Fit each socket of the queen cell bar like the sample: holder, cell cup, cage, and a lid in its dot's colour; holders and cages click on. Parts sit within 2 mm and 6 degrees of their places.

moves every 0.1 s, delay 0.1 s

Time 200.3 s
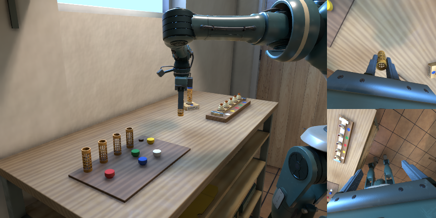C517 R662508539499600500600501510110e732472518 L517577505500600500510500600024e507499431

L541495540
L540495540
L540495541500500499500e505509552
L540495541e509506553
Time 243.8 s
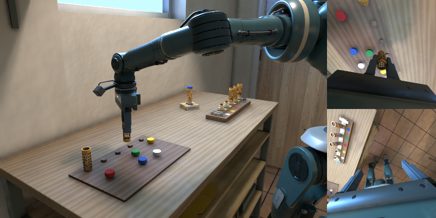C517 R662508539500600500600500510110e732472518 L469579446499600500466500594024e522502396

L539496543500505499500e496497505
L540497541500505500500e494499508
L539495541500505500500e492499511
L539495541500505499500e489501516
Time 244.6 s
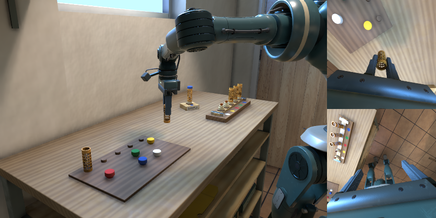C517 R662508539499600500600501510110e732471518 L503575481499600500481500598024e515501407

L540495540500505499500
L540495540501505500500
L540495541501505500500
L541495540500505499500
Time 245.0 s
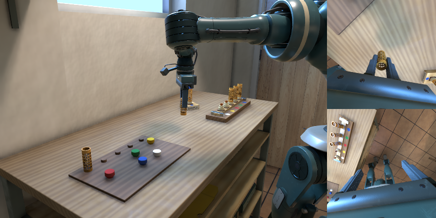C517 R662508539500600500600501510110e732471518 L518574495499600500487500599024e509501422

L541495540500505499500
L541495540500505500500
L541495540500505500500
Re499500500 L541495539500505500500e505498556
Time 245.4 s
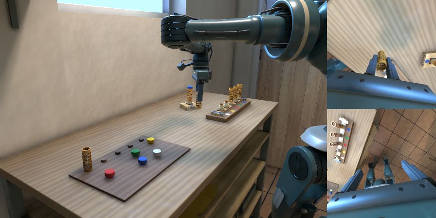C517 R662508539500600500600500510110e732471518 L537571514500600500495500600024e506501444

L541495539500505500500e509496556
L541494540501505500500e513496555
L542496539501505499500e518497553
L542496538500505499500
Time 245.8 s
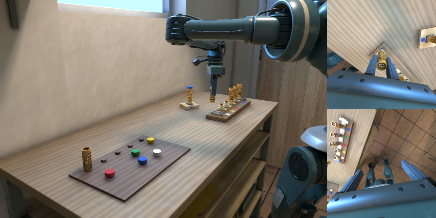C517 R662508539500600500600500510110e732472518 L555569530499600500502500600024e510501468

L541496537500505500500
L535500532500504500500
L526505524501503500500
L515508514
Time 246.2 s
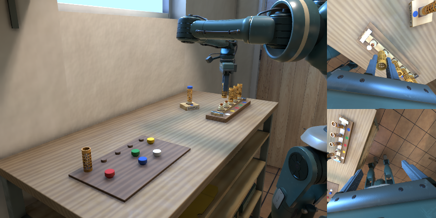C517 R662508539499600500600501510110e732472518 L570568543499600499508501600024e520500488

L507509507
L502508502
L500505500
hold
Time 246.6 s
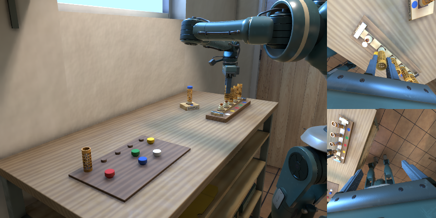C517 R662508539499600500600501510110e732472518 L574572547500600500509500600024e523502493

hold
L500500500
hold
L500501500
L500505500
L499509500
L499508500
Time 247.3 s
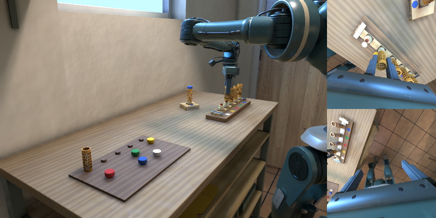C517 R662508539499600500600501510110e732472518 L574573547500600500510500600024e523502493

L500506500
L500505500
L500505500
hold
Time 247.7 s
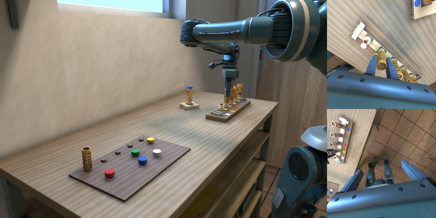C517 R662508539499600500600501510110e732472518 L574576547500600500510500600024e524503493

hold
hold
L500502500
L500503500500500500506
hold
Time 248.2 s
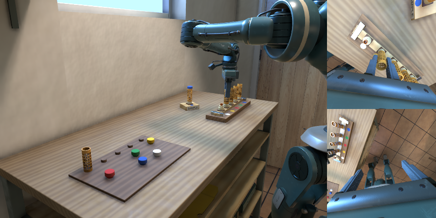C517 R662508539499600500600501510110e732472518 L574577547500600500510500600024e524504493

hold
hold
L500498500
L500487500
L500476500
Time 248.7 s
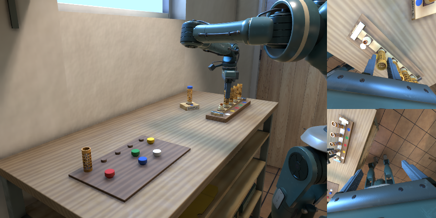C517 R662508539499600500600501510110e732472518 L574578547500600500510500600030e524504493

L500474500
L500481499
L500490500
hold
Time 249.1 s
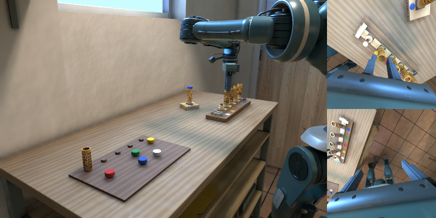C517 R662508539499600500600501510110e732472518 L574568547499600501510499600030e523501492

L500500500
L500500500500500500484
L500499500
hold
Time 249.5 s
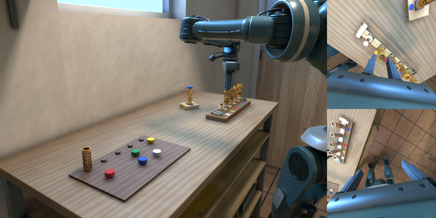C517 R662508539499600500600501510110e732472518 L574567547500600500509500600026e523500492

hold
hold
L500505500
L500510500
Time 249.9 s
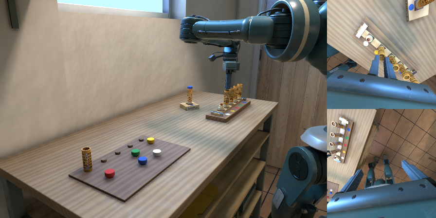C517 R662508539499600500600501510110e732472518 L574567547500600500509500600014e523500492

L500516499
L500517500
L500517499
L499517500
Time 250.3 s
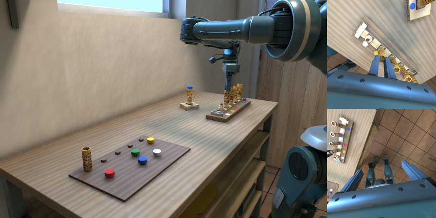C517 R662508538499600500600501510110e732471518 L574570547499600501509499600015e523501493

hold
hold
L500507500
L500498499e499496499
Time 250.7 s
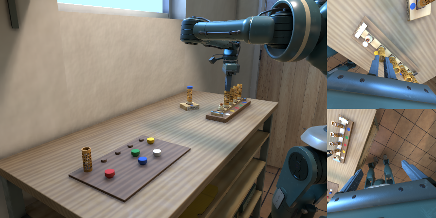C517 R662508539499600500600501510110e732472518 L574570547499600501509499600015e523502493

L498491498e496493496
L495485494500499499504e494491491
L483486483500497499500
L470491474500494500506
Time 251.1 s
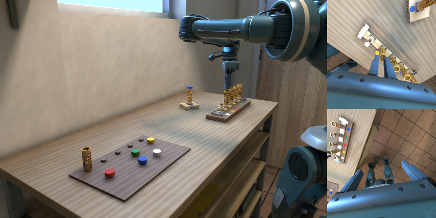C517 R662508539499600500600501510110e732472518 L572566545500600500508500600018e522499491

L461497466500493500500
L459501462500493500503
L459503461500493500500
L459503461500492500503
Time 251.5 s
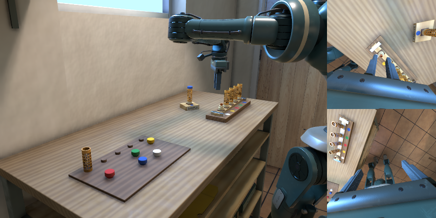C517 R662508539499600500600501510110e732472518 L558564533500600500500500600024e512499474

L458504461499492500500
L458503461499492501503
L459503461500493501500
L460503461500493500503
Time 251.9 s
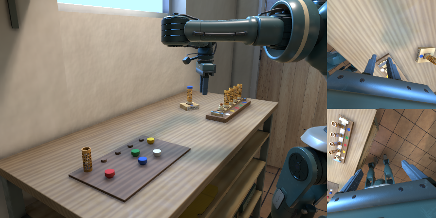C517 R662508539499600500600501510110e732472518 L538566515500600500487500599030e506501450

L460503460500492500500
L460503460499492500504
L460503460499493500500
Re500500501 L460503460500493500500e514504455
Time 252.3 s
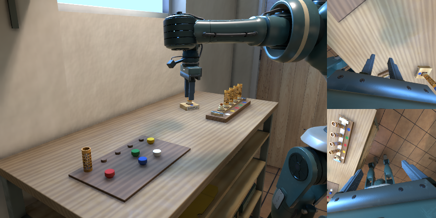C517 R662508539499600500600501510110e732472518 L521567498500600500476500597037e508502426

L460503460500492501500e516504459
L460504459500492501500e517502464
L461503459499493500500e517500467
L461503459500492500500e517503472
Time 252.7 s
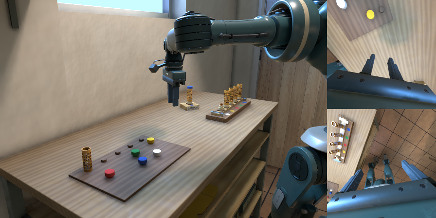C517 R662508539499600500600501510110e732472518 L504568481500600500466500594037e514503409

L461503459500492500500
L461503459500493500500
L461503459500493501500
L462503459500492501500e511502486
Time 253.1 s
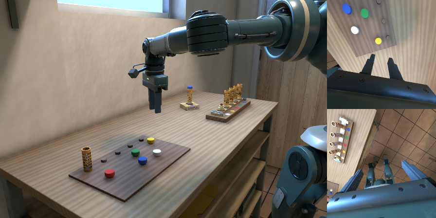C517 R662508539499600500600501510110e732472518 L487569464500600501456500590037e521503398

L462503458499492500500e507504492
L462502458499492500500e504502495
L462503458500493500500e503502497
L463503458500493501500
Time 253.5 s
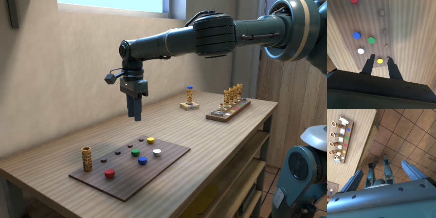C517 R662508539499600500600501510110e732472518 L471571446500600500446500584037e524504394

L463502458500492501500
L463503457499492500500
L463503458500493500500
L464504459500493501500e488507516
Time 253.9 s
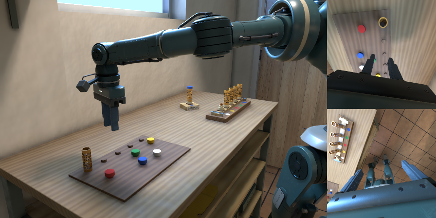C517 R662508539499600500600501510110e732472518 L455571428501600500437500577037e523504395

L469508464500493501500
L475511471499495500500
L484512483499497500500
L493511493
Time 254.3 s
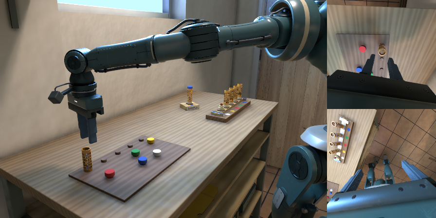C517 R662508539499600500600501510110e732472518 L444574415501600500431500572037e518507403

hold
L499502500500500501500
hold
hold
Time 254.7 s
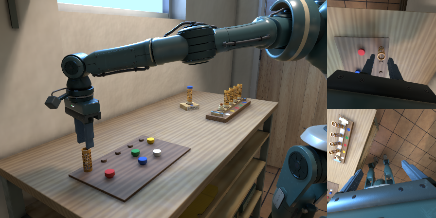C517 R662508539499600500600501510110e732472518 L442577413500600500430500571037e516509406

L500510500
L500520500
L500524501
L500522501
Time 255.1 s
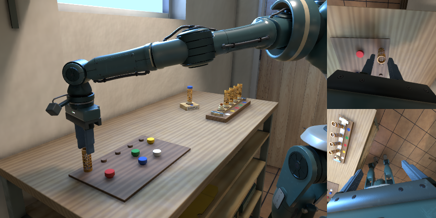C517 R662508539499600500600501510110e732472518 L442582413500600500430500571037e516511407

L500516501
L500509501
L500504500
hold
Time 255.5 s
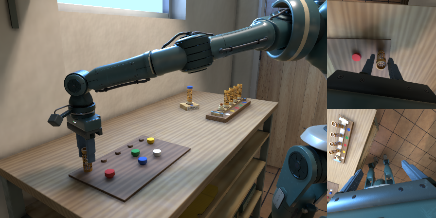C517 R662508539499600500600501510110e732472518 L442588414500600500430500571037e515514410

hold
L500500500500500500484
hold
hold
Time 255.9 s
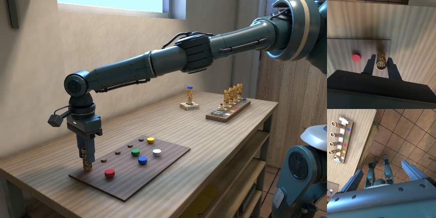C517 R662508539499600500600501510110e732472518 L442588413500600500430500571028e515514410

hold
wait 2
L500491500
L501483503
L509481513500503500500
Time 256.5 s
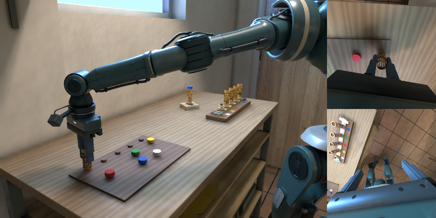C517 R662508539499600500600501510110e732472518 L442588413500600500430500571024e515514409

L519483526500505500500e513490475
L528487536500507500500e515492474
L533491542500508500500e514493479
L535494545500508500500e508493487
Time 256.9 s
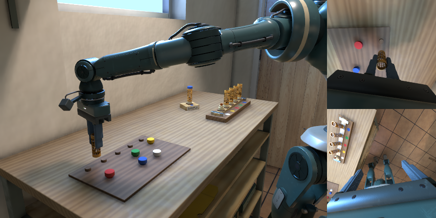C517 R662508539500600500600500510110e732472518 L449580423499600500435500576024e520509400

L536496546500508499500e506495492
L537497545500509499500e504496495
L537496545501509499500e501498499
L537496544501508499500e498497502
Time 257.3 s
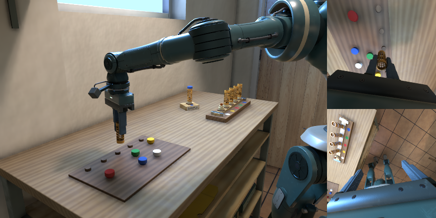C517 R662508539499600500600501510110e732472518 L464578441499600499444500583024e523506396

L538496544500508500500e495497506
L539496543500508500500e494497507
L539495543500508500500e491499512
L539496542500508499500e490501514
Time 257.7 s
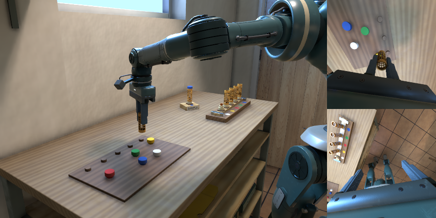C517 R662508539499600500600501510110e732472518 L481577460499600500455500589024e521505398

L539495542500509499500
L539495541501509499500
L540496540500508499500
L541495540500508500500e485500529
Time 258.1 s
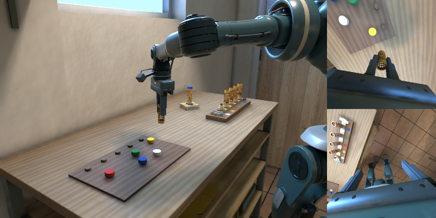C517 R662508539499600500600501510110e732472518 L497575477500600500466500594024e516504405

L541495540500508500500e485502533
L541495540501508500500
L541495539500508499500
L542495538500509499500
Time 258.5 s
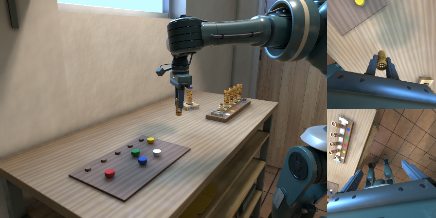C517 R662508539499600500600501510110e732472518 L513573492499600500476500597024e510504419

L543495538500509500500
L544496538501508500500
L544496537500508500500
L544495536500508499500
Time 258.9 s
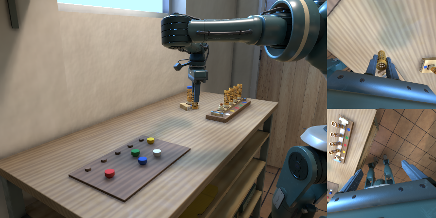C517 R662508539500600500600501510110e732472518 L533571510499600500489500599024e506501440

L543495536500508499500
L544495535501508500500e512492555
L544496534501508500500
L538500529500507500500
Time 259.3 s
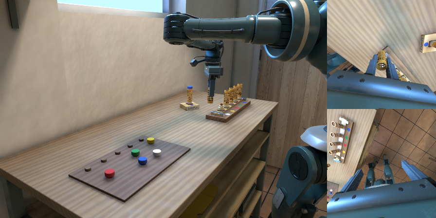C517 R662508539500600500600500510110e732472518 L552569524500600500501500600024e509499464

L529505522500506499500
L517508513
L508509506
L502507502
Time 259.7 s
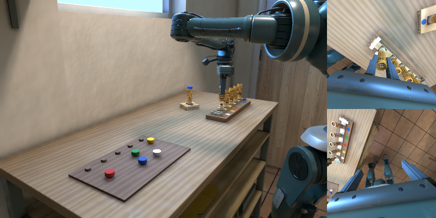C517 R662508539499600500600501510110e732472518 L565570534500600500510500600024e515498480

L500505500
L500503500
hold
hold
